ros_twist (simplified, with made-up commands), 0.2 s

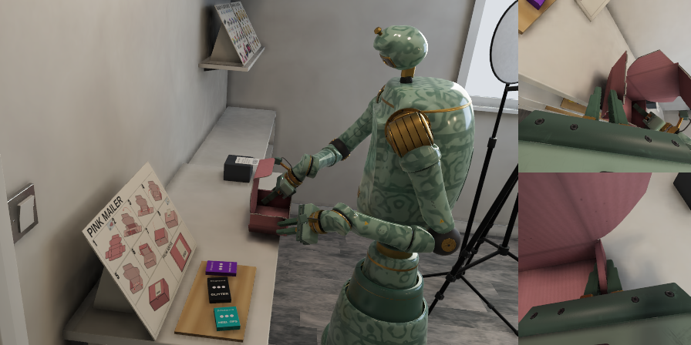R 475 -59 828, 69 3 -73, 9 -100 4, 9. L 380 223 874, 82 -34 -45, 6 -74 67, 14. Base. Camera 269 1468 1551, 14 -92 -37, -98 -18 7

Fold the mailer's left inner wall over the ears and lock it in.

right_twist: {linear: {x: 0.000, y: 0.000, z: 0.000}, angular: {x: 0.00, y: 0.00, z: 0.00}}
right_gripper: {position: 0.005}
left_twist: {linear: {x: 0.112, y: -0.061, z: 0.066}, angular: {x: 0.81, y: 0.34, z: -0.22}}
left_gripper: {position: 0.019}
cmd_vel: {linear: {x: 0.000, y: 0.000}, angular: {z: 0.00}}
